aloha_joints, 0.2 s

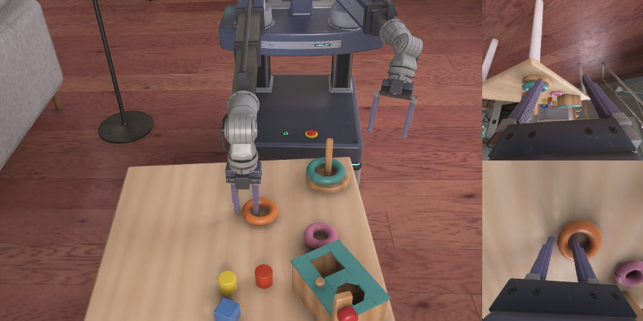R joints -3 206 238 0 -90 3, 894 -119 20, 1 0 -100, 0 100 0, 36. L joints 16 12 42 27 -57 -43, 638 244 81, 63 -22 -74, 32 95 0, 80. Torso joints 269. Camera 1775 17 877, -78 -12 -62, -11 99 -6
[0.278, 0.012, 0.042, 0.474, -0.988, -0.750, 1.00, -0.061, 0.206, 0.238, -0.003, -1.565, 0.060, 0.44, 0.269]

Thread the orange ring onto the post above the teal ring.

[0.278, 0.012, 0.042, 0.475, -0.987, -0.750, 1.00, -0.061, 0.205, 0.238, -0.003, -1.565, 0.060, 0.44, 0.267]
